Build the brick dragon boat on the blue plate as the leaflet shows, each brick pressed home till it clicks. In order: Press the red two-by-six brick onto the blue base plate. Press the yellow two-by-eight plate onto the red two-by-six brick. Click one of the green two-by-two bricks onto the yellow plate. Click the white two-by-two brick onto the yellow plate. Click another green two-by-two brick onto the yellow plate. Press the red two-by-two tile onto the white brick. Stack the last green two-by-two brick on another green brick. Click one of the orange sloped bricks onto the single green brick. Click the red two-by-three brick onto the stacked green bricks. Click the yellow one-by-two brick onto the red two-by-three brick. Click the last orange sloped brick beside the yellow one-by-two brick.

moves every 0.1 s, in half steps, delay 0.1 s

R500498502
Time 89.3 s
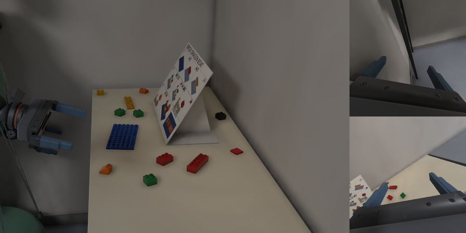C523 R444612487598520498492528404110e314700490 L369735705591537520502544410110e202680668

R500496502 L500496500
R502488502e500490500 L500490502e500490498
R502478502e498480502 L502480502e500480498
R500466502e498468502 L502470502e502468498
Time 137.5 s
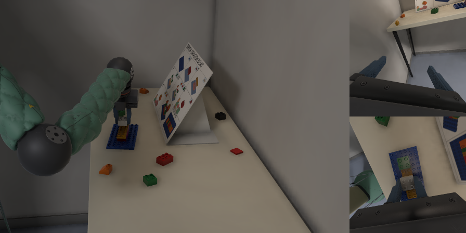C523 R458658599500596528600500499031e429612462 L345675660584537540522544413110e190619586

R500500502
hold
hold
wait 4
R497498503
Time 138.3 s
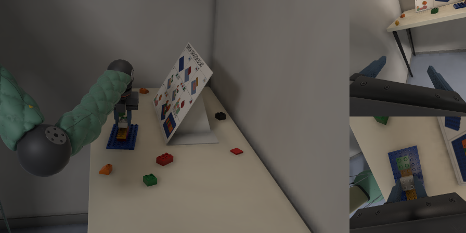C523 R458659599500596528600500500031e429613462 L345675660584537540522544413110e190619586

R497498505
hold
hold
hold
R496502499
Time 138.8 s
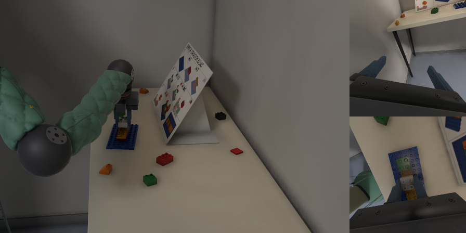C523 R458659600500596528600500500031e429613463 L345675660584537540522544413110e190619586

R496506501
R498508502
R498506502
R498508500
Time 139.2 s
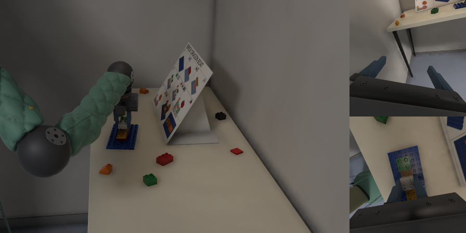C523 R458661600500596528600500500031e429614463 L345675660584537540522544413110e190619586

R498508500
R498510500
R498514500
hold
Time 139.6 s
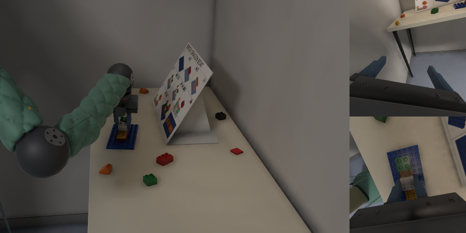C523 R458662600500596528600500500031e428614463 L345675660584537540522544413110e190619586

hold
R498504500500500500510
R498498500500500500519
R498496500
R498492502
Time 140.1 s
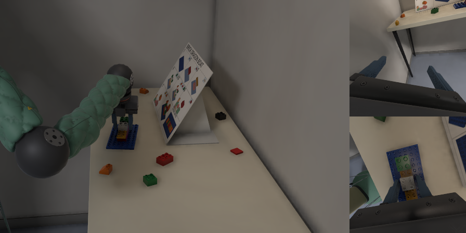C523 R458663600500596528600500500050e428614462 L345675660584537540522544413110e190620586

hold
R498492502
R498470500
R501446494500504500500
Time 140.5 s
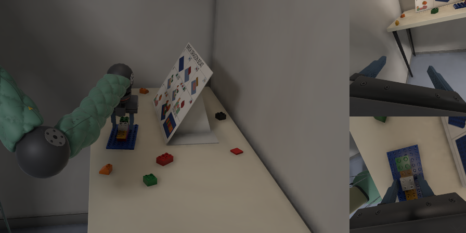C523 R458662600500596528600500500050e428614463 L345675660584537540522544413110e190619586

R508444467502518500500
R517458436504528499500
R522476411506534499500
R526490403506538499500
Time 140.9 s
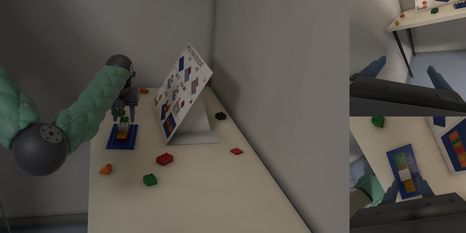C523 R460653593503596529599500488050e427609455 L345675660584537540522544413110e190619586

R527502401507538497500
R529504402507538497500
R528506404507536497500
R526506403505536495500
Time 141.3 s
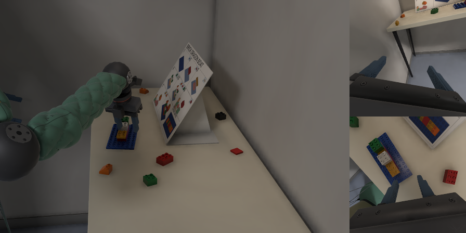C523 R466652572513594532592500461050e418599436 L345675659584537540522544413110e190619586

R527506401505538495500
R527506400505538495500
R527506400505536495500
R527504401505536495500
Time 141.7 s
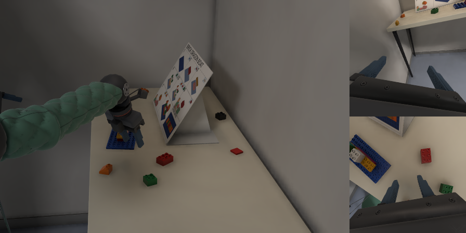C523 R472654550524592531578500438050e409586420 L345675660584537540522544413110e190620586

R526504405503536495500
R524504411503534495500
R521504425503528497500
R516502438501522496500
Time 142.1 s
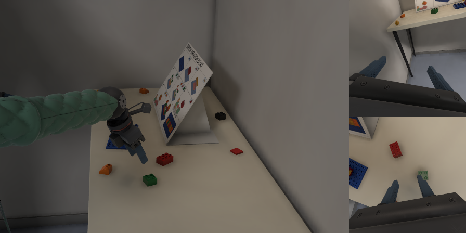C523 R478656530535590526560500420050e403570409 L345675660584537540522544413110e190620586

R508498467500512498500
hold
hold
R498498502
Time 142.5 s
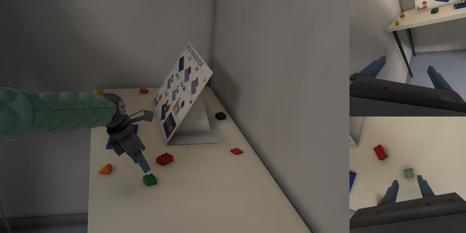C523 R481656521539589524551501414050e402563406 L345675660584537540522544413110e190620586

R500500500
R506514501500502500500
R515532506500504500500
R521544509498504500500
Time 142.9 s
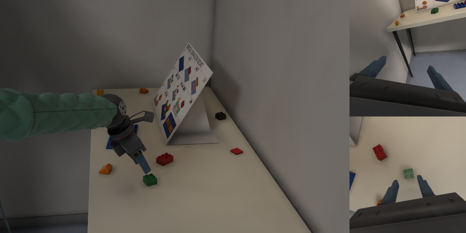C523 R481657521539589523551500414050e402565407 L345675660584537540522544413110e190620586

R520544511498504498500
R518538512
R512526509
R505514505500500500500
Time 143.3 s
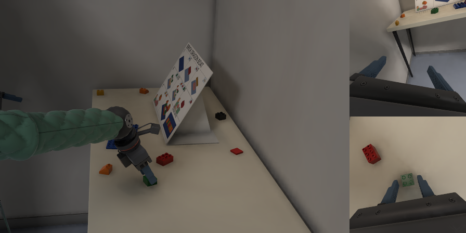C523 R486668523540589522548500412050e402578411 L345675660584537540522544413110e190620586

hold
hold
R498496502500500500460
R498498502500500500460
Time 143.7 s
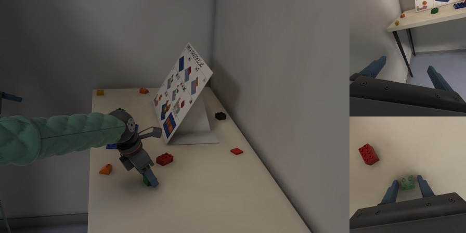C523 R487670524540589522548500412050e402580412 L345675660584537540522544413110e190620586

R498498500500500500460
R498496500500500500460
R498496502500500500490
R498496502500500500490
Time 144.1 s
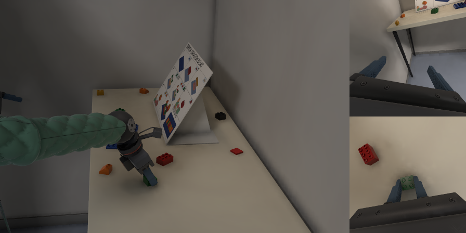C523 R487670524540589522548500412031e402580412 L345675660584537540522544413110e190620586

R498496502500500500490
hold
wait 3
R498470502
R497444505500496498500
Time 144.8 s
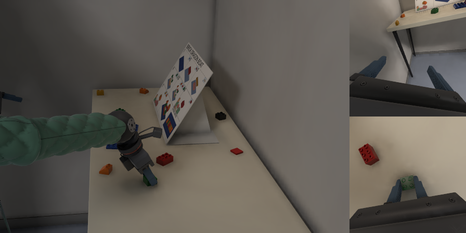C523 R487670524539589522548500412031e402580412 L345675660584537540522544413110e190620586

R490428518500486500500
R482426535500474500500
R475436554500466500500
R467450571500462500500
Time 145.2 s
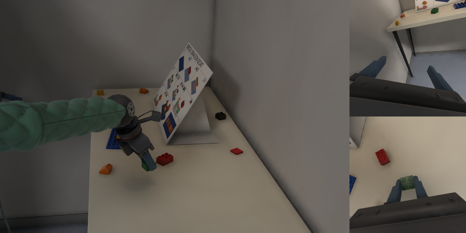C523 R485657528537589526557500418031e404573410 L345675660584537540522544413110e190620586

R462466584500462500500
R460480585500464500500
R458490587500464500500e523546534
R458494587500464500500
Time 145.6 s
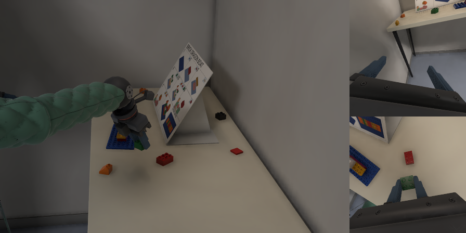C523 R479650542530589534575500434031e407579415 L345675660584537540522544413110e190620586

R457496589500462500500
R457498589502462500500
R457498589502464500500
R458498587500464500500
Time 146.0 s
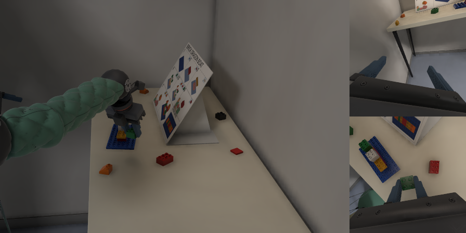C523 R471650560520589540590500456031e413590424 L345675660584537540522544413110e190620586

R460500585500464500500
R458506583500464500500
R464518568500468500500
R472526551500472500500
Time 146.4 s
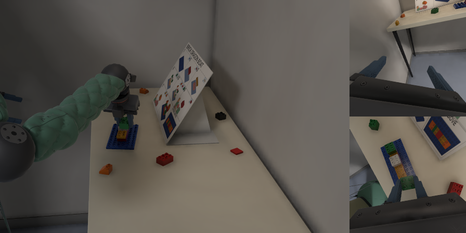C523 R462650579508589545598500482031e419601437 L345675660584537540522544413110e190620586

R483534531500482500500
R491534510500492500500
R496522499
R498508500
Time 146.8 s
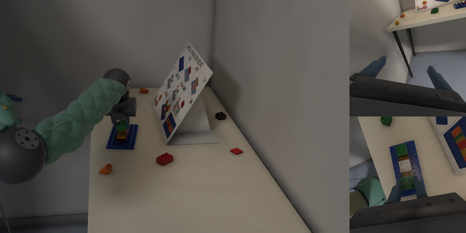C523 R458657588500589545600500499031e420607444 L345675660584537540522544413110e190620586

hold
hold
hold
R500500500
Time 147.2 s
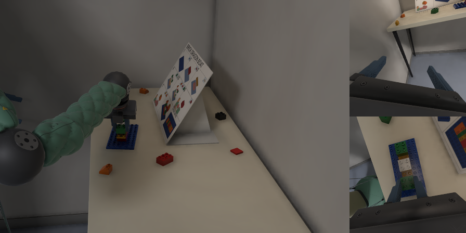C523 R458659588500589545600500499031e420607444 L345675660584537540522544413110e190620586

R498506500
R498508502500498500500
R498506502
R498506502
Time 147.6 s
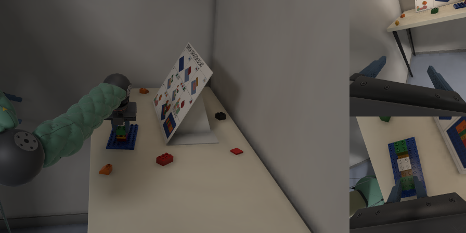C523 R458661588500589545600500500031e419608444 L345675660584537540522544413110e190620586

R498510502
R498512500
R498516500
hold
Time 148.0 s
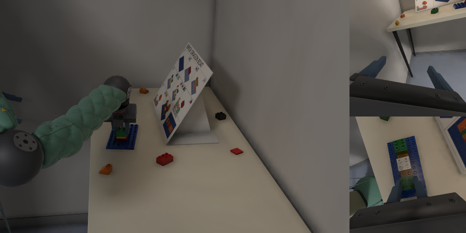C523 R458662588500589546600500500031e419608444 L345675660584537540522544413110e190620586

R498512500
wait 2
R498504500498500500510
R498498500498500500519
R498496500
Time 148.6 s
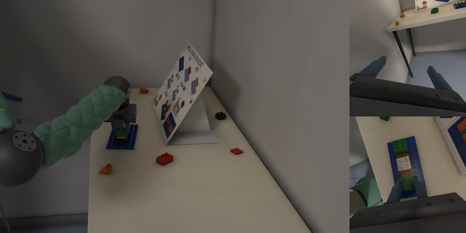C523 R458662588500589546600500500031e419608444 L345675660584537540522544413110e190620586

hold
hold
R496492501
R498468502500502500500
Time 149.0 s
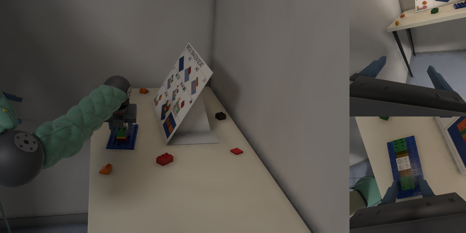C523 R458662588500589545600500500050e419608444 L345675660584537540522544413110e190620586

R506444499500506500500
R538440494500514500500
R571454485502524500500
R595476479502528498500
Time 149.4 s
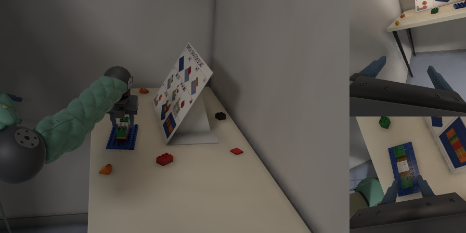C523 R461653587502589545600500495050e421605443 L345675660584537540522544413110e190620586

R607490473502530498500
R606502467502532498500
R604504458502532498500
R600506449502532498500
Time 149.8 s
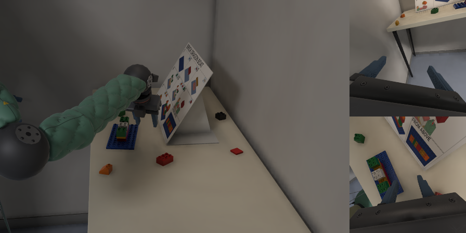C523 R483651582512588545596500473050e423603443 L345675660584537540522544413110e190620586

R595506442502530498500
R594508439502530498500
R597508442501532496500
R602508456501532496500
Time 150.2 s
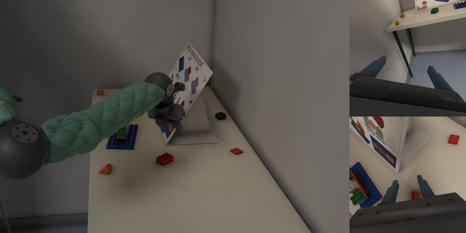C523 R502653571521587544589501455050e422602442 L345675660584537540522544413110e190620586

R607506473501532496500
R608508496500532498500
R609508515500532498500
R602506531501530496500
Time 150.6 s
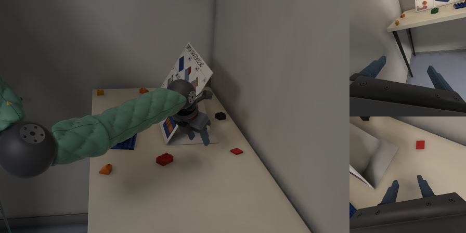C523 R527656563533587537574500433050e426605449 L345675660584537540522544413110e190620586

R593502540501528496500
R575500540501524496500
R556500535501520496500
R530498523
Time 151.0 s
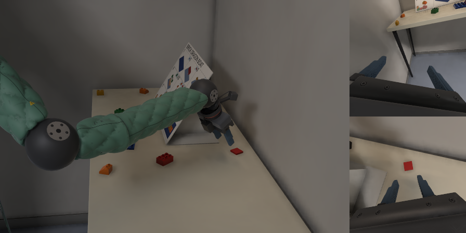C523 R546657569540586532561501421050e434610466 L345675660584537540522544413110e190619586

R508496510
hold
R496496501500500500500
R500498502
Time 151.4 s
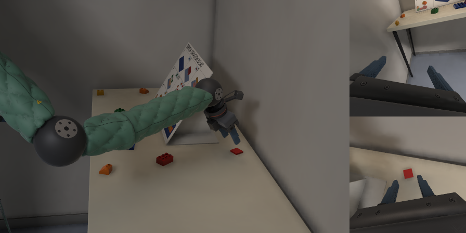C523 R552658572543585529556500417050e436611471 L345675660584537540522544413110e190619586

R508512508
R518528512500498500500
R523540516500496500500
R525540516
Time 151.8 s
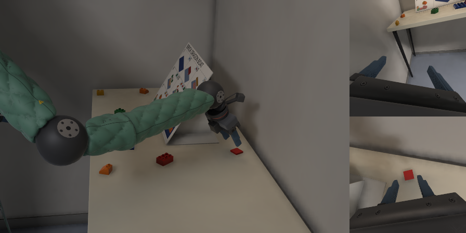C523 R554661574543586529556500417050e436612474 L345675660584537540522544413110e190619586

R519536517
R514526511
R507514506
R500502502
